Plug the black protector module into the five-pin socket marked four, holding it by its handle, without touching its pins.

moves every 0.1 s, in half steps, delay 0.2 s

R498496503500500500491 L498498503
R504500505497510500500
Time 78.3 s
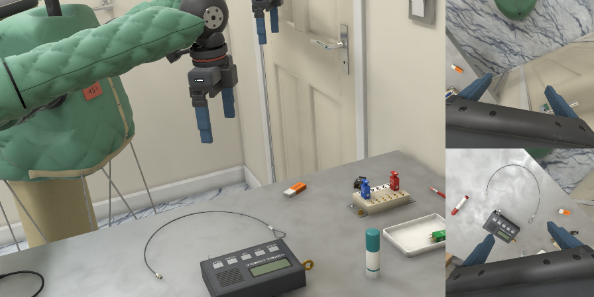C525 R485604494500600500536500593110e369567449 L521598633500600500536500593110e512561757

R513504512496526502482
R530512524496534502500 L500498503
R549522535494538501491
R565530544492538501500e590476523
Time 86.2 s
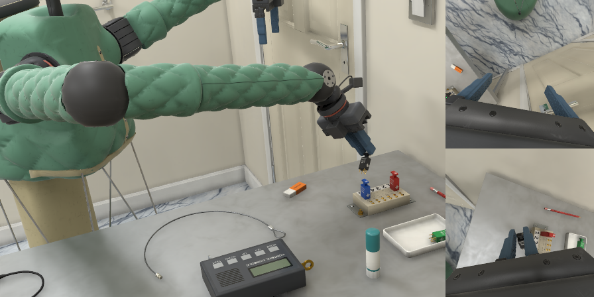C525 R567648541556583505559464428016e432572472 L521598633500600500536500593110e512561757

R494480484527512475500
R494484484527512475500
R496482485529512474500
R494484484527510475500
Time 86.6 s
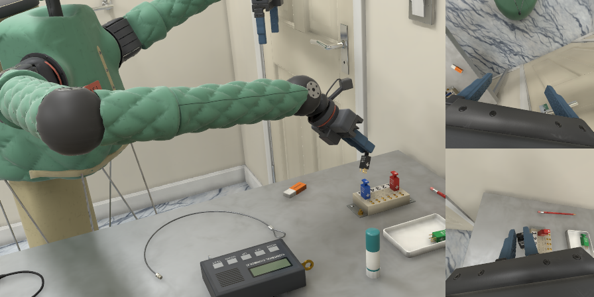C525 R566644537572568514544470416016e422582463 L521597633500600500536500593110e511561757

R494484484529508477500e469560478
R493484485531506478500e470566481
R492484484532506476500e467574481 L497498500
R493488483532506476500
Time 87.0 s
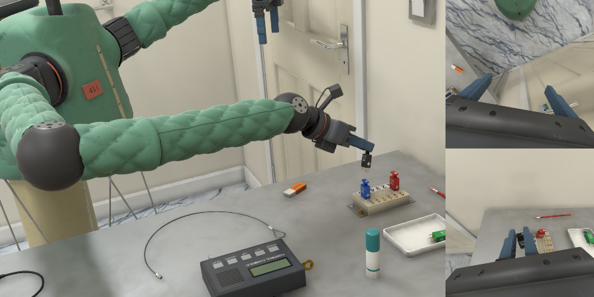C525 R566641534583551522535483408016e412594457 L521597633500600500536500593110e512560758

R494488484532504476500
R493490483530502479500
R490500483519502487500
R493508485
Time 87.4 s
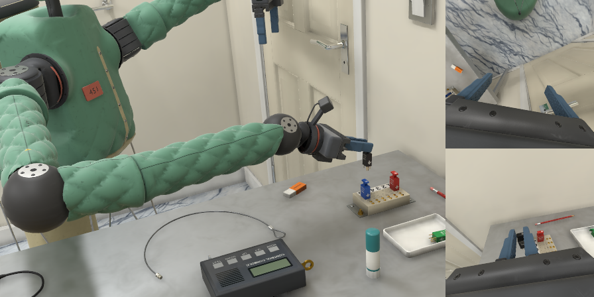C525 R564639530591531528530500405016e403612454 L521598633500600500536500593110e512561757

R496514492
R497516498
R498514499
R498510499
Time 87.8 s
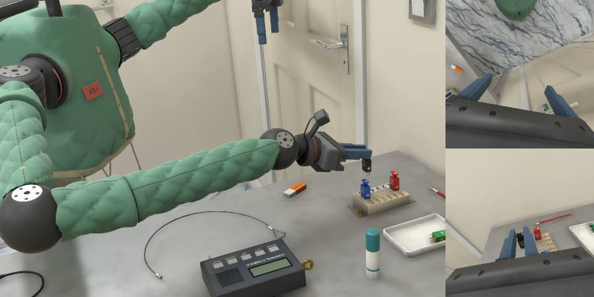C525 R563642527592528529529503404016e401618453 L521598633500600500536500593110e512561757

hold
hold
hold
hold
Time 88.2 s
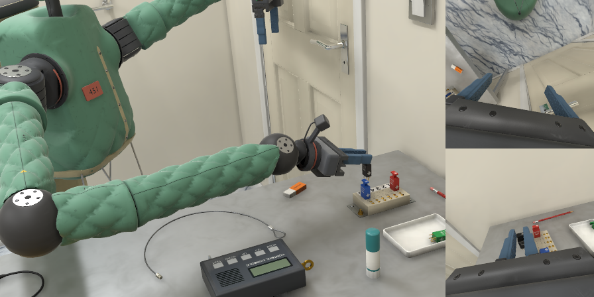C525 R563644527592528529529502404016e400619454 L521598633500600500536500593110e512561757

R498498503
R501498506
hold
hold
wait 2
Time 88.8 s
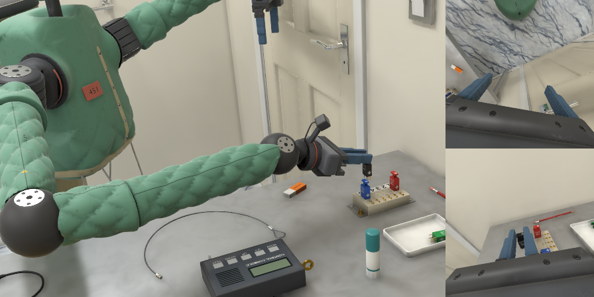C525 R564644527592528529529502404016e401619454 L521598633500600500536500593110e512561757

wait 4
R500498497
R501498488e509484501
R505498476e507478500
R508498469
R509502467
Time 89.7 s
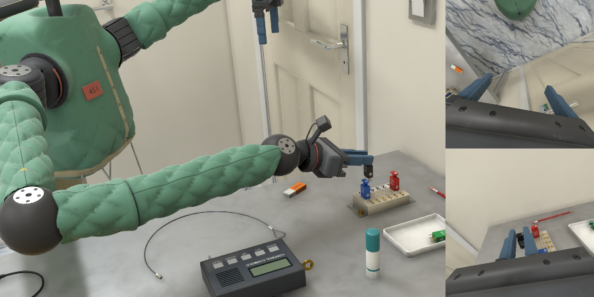C525 R565644525592528529529502404016e401617453 L521597633500600500536500593110e512561757

R509502470
R504508481500498500500
R500510490
R500510497
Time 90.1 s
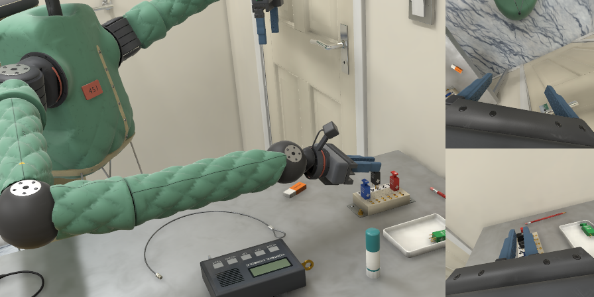C525 R567646518591528530530502405016e400614453 L521598633500600500536500593110e512561758

R499508502
R499502502
R499500502
R499502502
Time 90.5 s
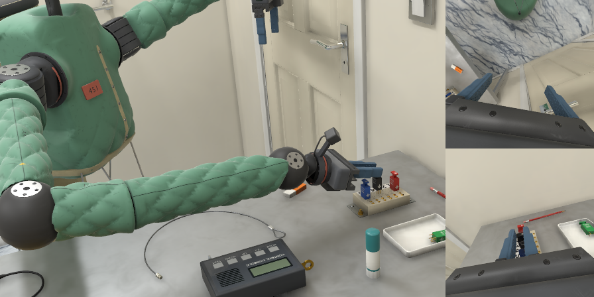C525 R567648518591528530530502405016e400615453 L521598633500600500536500593110e512561758

R498502503
R496502502
R497502500
R499502502
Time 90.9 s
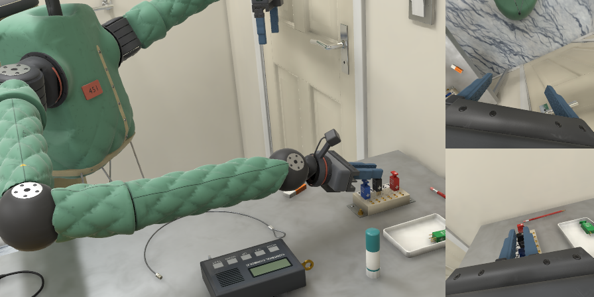C525 R567649518591528530530502405016e400616453 L521598633500600500536500593110e512561758

R499504502
hold
hold
hold
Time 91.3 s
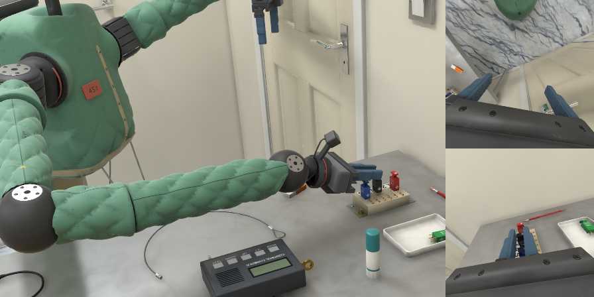C525 R567650518591528530530503405016e400617453 L521598633500600500536500593110e512561757

R499504502
R499510502
R499514502
R499518502
R499520502
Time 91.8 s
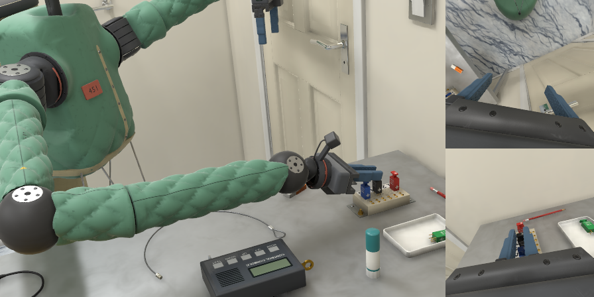C525 R567650518592527530530502405016e400618454 L521597633500600500536500593110e512561757

R499524502
hold
hold
R499508502
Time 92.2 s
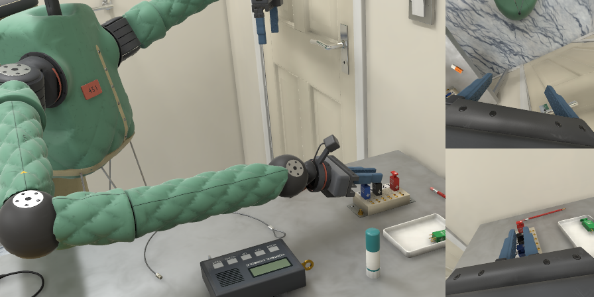C525 R567652518592526530530502405016e400621454 L521598633500600500536500593110e512561757

R499502502e510496503
R497496500
R497492500
R497490500
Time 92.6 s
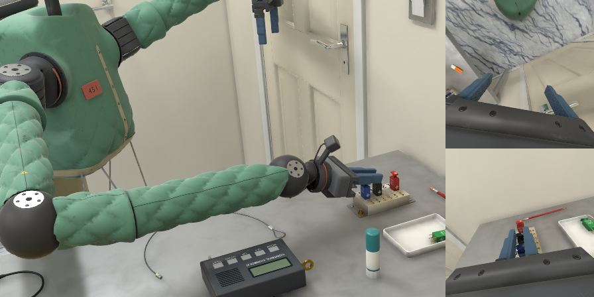C525 R567652518591527530530502405016e400620454 L521598633500600500536500593110e512561757

hold
hold
R497492500
R497494500498500499517
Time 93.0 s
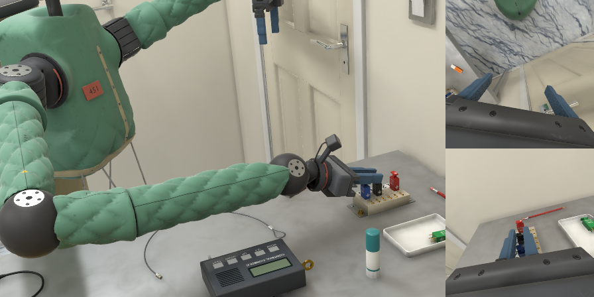C525 R567652518591529530530503405016e400619454 L521598633500600500536500593110e512561758

hold
hold
R497496500501500498500
R498500503
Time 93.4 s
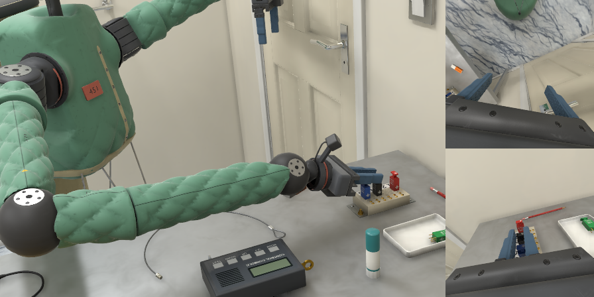C525 R567651517591529530530502405033e400618453 L521597633500600500536500593110e512561758

R499488502
R499470502500500500522
R490448500
R483434500500500500540e497450493
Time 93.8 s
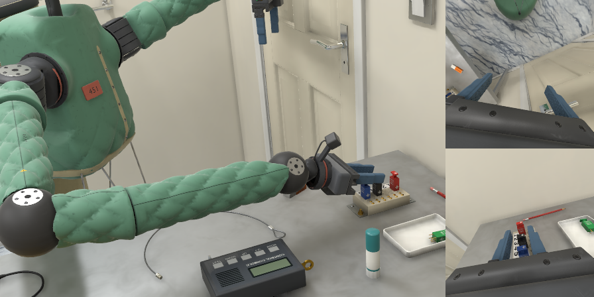C525 R567648517591528530531503405054e400617453 L521598633500600500536500593110e512561757

R476426495e493444493
R473424493500500500534e490442493
R475444494e487454493
R481462496e497466498
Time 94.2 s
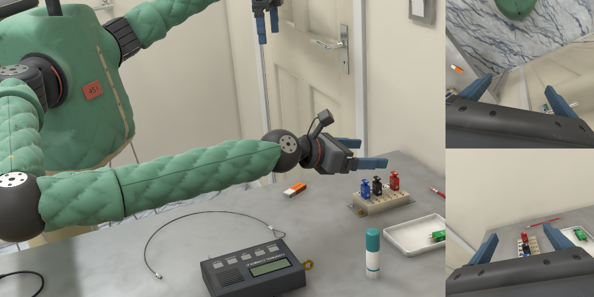C525 R562633516591528530530503405110e395606451 L521597633500600500536500593110e512561758

R490480500
R496490502
hold
hold
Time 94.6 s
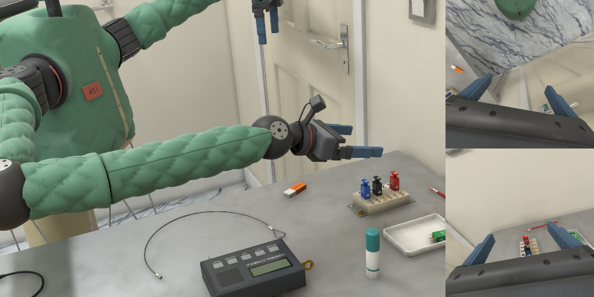C525 R560628515591528530530503405110e393602450 L521598633500600500536500593110e512561757

hold
hold
R499498502
hold
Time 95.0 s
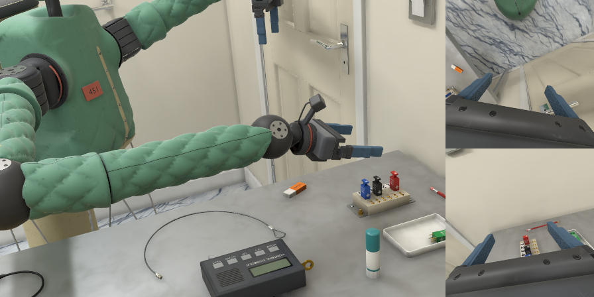C525 R560628515591528530530503405110e393602450 L521598633500600500536500593110e512561757

hold
hold
hold
hold
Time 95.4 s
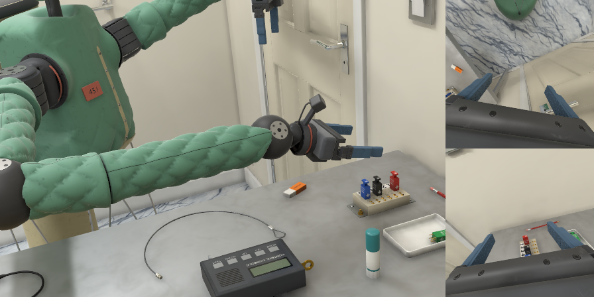C525 R560629515591528530530503405110e393602450 L521598633500600500536500593110e512561757

done
